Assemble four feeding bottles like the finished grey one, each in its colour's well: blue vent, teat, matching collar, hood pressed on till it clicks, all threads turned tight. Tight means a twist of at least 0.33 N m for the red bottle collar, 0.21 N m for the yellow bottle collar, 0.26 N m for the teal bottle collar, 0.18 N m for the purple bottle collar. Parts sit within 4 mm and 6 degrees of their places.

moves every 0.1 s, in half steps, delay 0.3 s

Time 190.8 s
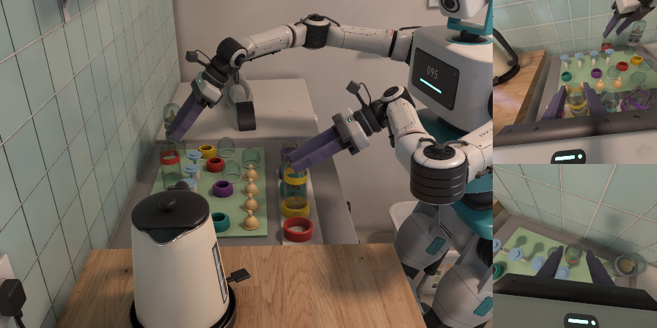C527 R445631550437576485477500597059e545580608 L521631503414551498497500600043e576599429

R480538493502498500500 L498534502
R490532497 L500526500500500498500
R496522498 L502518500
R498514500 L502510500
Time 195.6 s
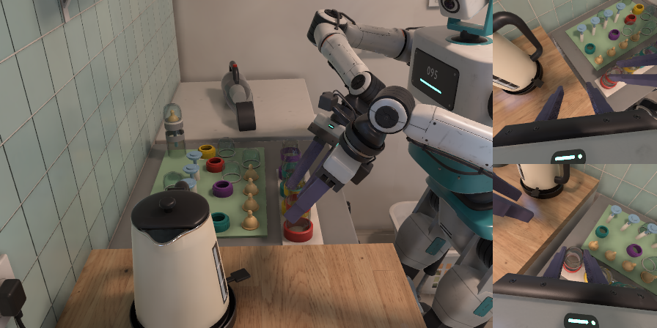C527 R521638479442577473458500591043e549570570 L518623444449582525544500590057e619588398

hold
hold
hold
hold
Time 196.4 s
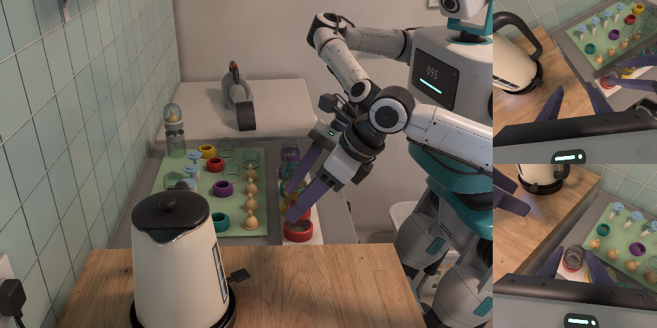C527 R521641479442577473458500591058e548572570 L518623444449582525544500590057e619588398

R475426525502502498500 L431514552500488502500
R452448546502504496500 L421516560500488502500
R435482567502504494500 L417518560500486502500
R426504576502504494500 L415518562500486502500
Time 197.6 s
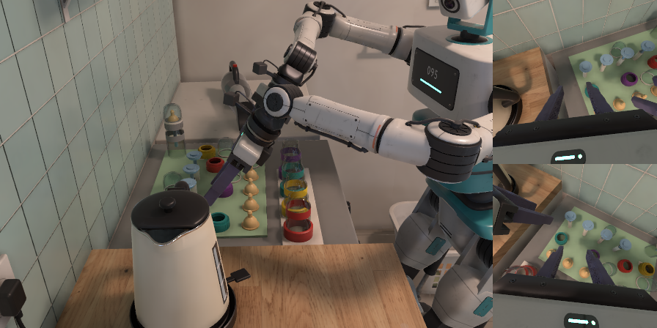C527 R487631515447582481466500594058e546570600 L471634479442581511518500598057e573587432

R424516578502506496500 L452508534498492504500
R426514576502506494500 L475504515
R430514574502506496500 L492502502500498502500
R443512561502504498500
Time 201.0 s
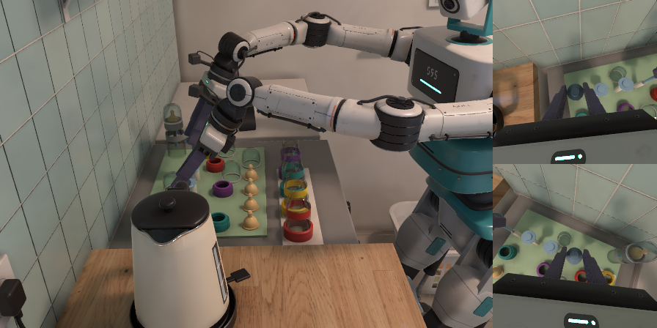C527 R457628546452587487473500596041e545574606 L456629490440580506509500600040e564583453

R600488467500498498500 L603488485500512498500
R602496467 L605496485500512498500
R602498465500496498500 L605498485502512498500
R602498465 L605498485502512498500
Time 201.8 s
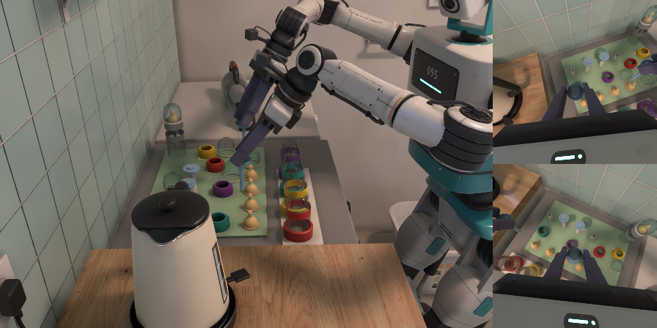C527 R497617533451586485470500595041e552562615 L496617484441579514524500597040e586580418

R571498476502498498500 L572500490500510498500e548496468
R543500484 L544502496
R518500493 L518502499
hold
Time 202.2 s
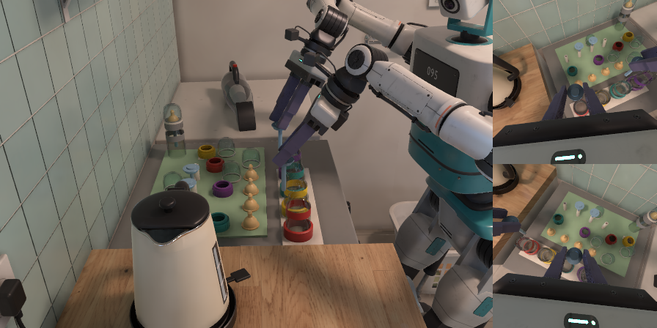C527 R518616526452586484469500595041e553557611 L517616481442579519532500595040e598581408

hold
hold
R500518500 L500518500
R498538500498500500500 L500536502
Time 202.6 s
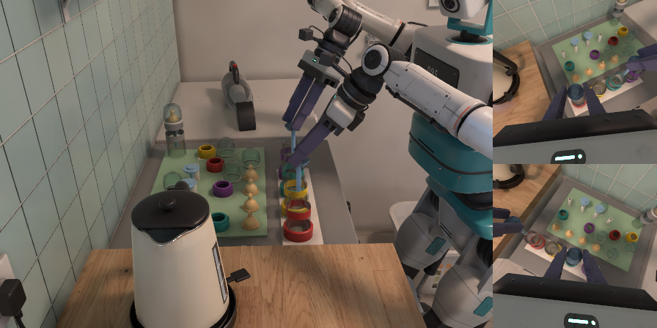C527 R521616525452587485468499595041e553556610 L521616481443580520533500594040e600581407

R498552500 L500552502
R500556500 L500556500
R500554500 L500554500
R500548500 L500546500
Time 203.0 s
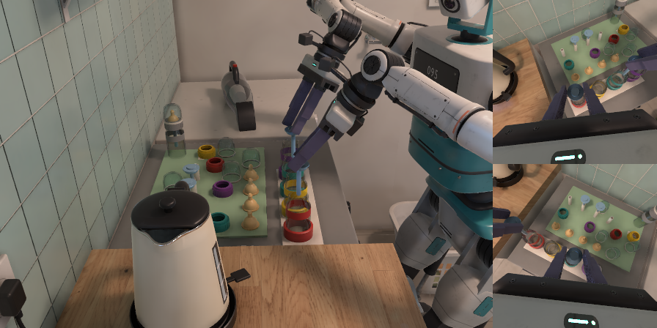C527 R521622525453587484468500595041e552559611 L520621481443580520533500594040e600584407

R502540500 L500538500
R502530500 L500532500
R500522500 L500522500
R500516500500500500517 L500514500500500500517
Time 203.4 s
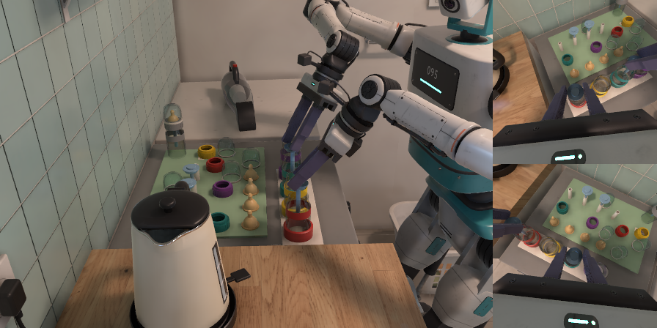C527 R521632525453587484468500595041e550563610 L520631481443580520533500594040e601587406

L500506500
hold
R500500500
hold
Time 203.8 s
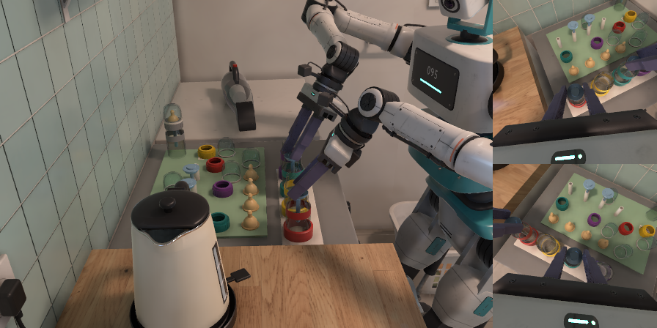C527 R521637525452586484468500595041e549566610 L520637481443580520533500594040e601590406

hold
R500498500 L500498500
R500482500 L500482500
R498464500500498500500 L498462502500502500500
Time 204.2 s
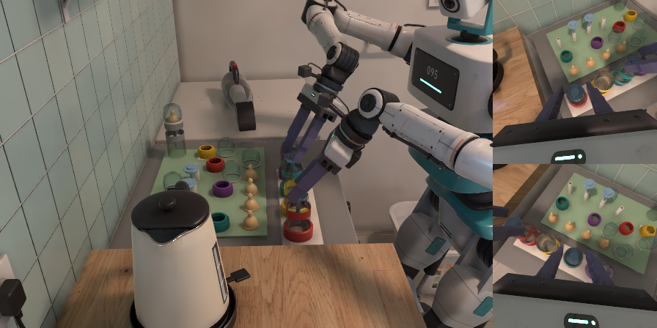C527 R521637525453586484468500595058e549566610 L521637481443580520533500594057e601590406

R488450501500492500500e513478515 L491444510500510498500
R476450503500484500500e513484523 L483442521500520496500e483472513
R462482504500474500500e506508532 L474472531498528496500e477484519
R454520502500466500468 L468508536498534498500
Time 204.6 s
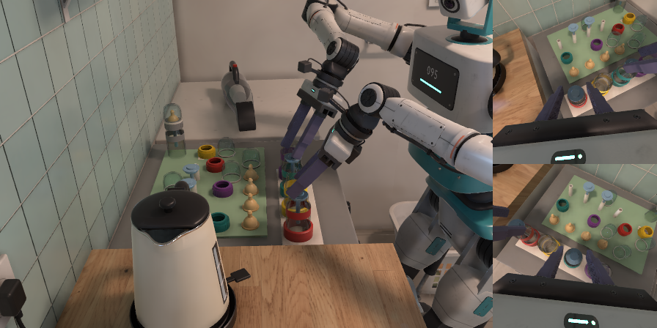C527 R521632525453587483466500594058e550563611 L520631482444580521535500594057e600587406

R452542502500464500500 L464526538498538496500
R452544502500466500500 L466528538498538496468
R454544504500466500500 L468528540498536498500
R454546504500464500500 L468530538498536498500
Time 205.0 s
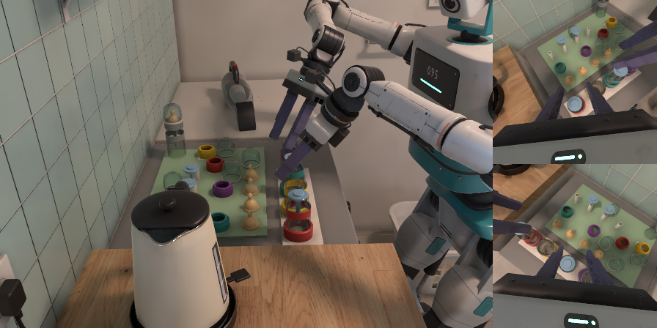C527 R513631525458587474448500585058e550568618 L514627488452582532555500584057e593586411

R454546504498464500500 L468530536496536498500
R456544502498466502500 L468530536496536498500
R466536504500474502500 L468530536496538498500
R476524503500482502500 L468530536496538498500
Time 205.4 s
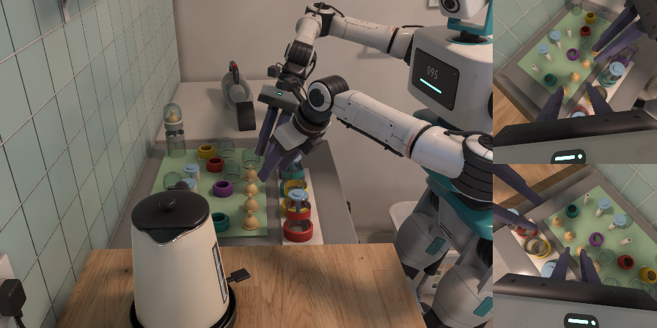C527 R504639526465587465429500571026e550575621 L508633496463583541574499567047e586589417

R488512501500490502500 L468530536496536500500
R496504500500496500500 L470530534496534500500
L477532523496526500500
L487534515498516500500
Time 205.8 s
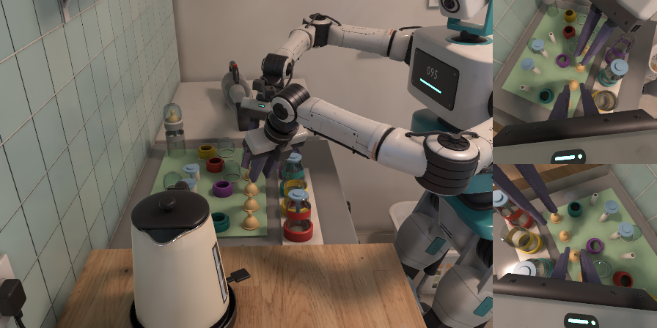C527 R496648527473587458416500554026e548583621 L500640505480586547591499541025e573594432

L494524506
hold
hold
hold
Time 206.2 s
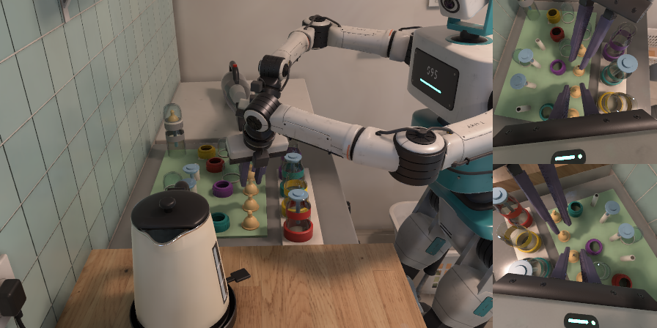C527 R495648527473587458416500553026e548583621 L496648510489587549597499524025e569596440

R500514500
R500528500
R500534500
R500532500
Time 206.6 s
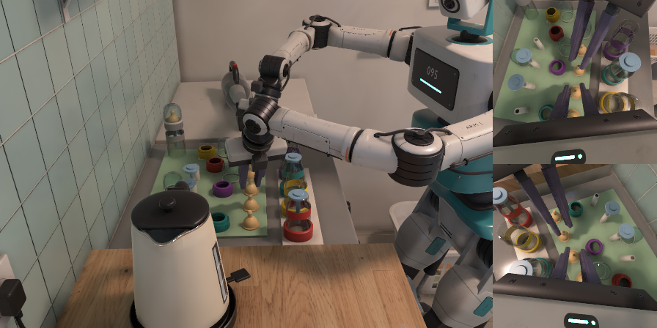C527 R495648527473587458416500554026e548583621 L496648510488587549597500525025e569596440

R500524500
R500516500
R500508500
hold
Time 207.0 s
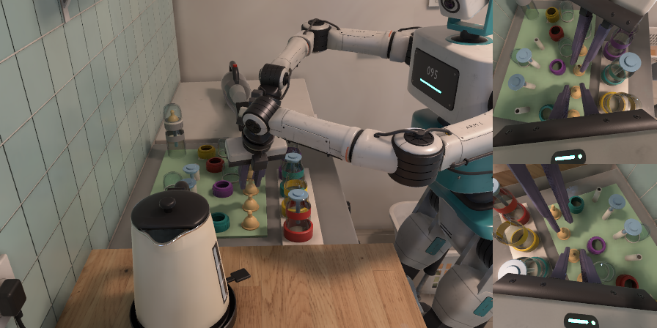C527 R495655527474587458416500554026e548587621 L496648510488587549597500525025e569596440

hold
R500500500500500500481
hold
hold
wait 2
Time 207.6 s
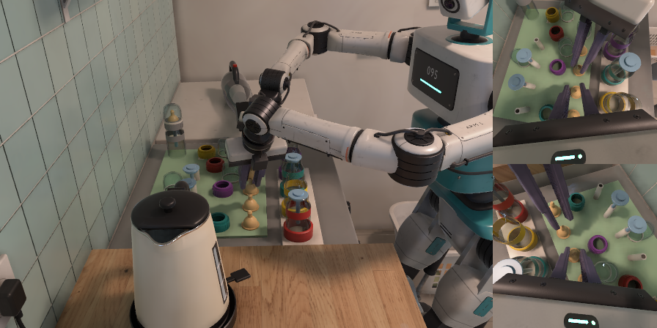C527 R495657527473587458416500554026e548587621 L496648510488587549597500525025e569596440

hold
R500498500
R500484500500500500497
R500468500e502476500
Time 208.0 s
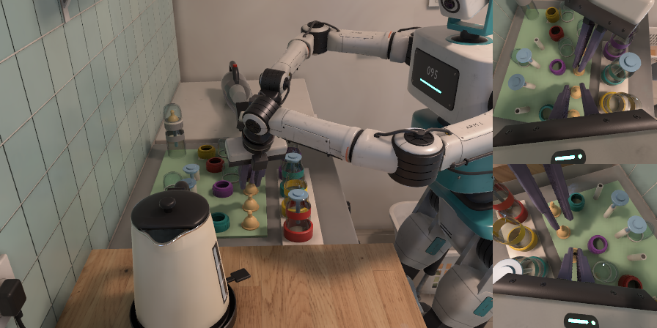C527 R495657527473587458416500554009e548587621 L496648510488587549597500525025e569596440

R502446500e504466502
R506428500500502500500e504464500
R520416499500510500500
R540412496500518500500
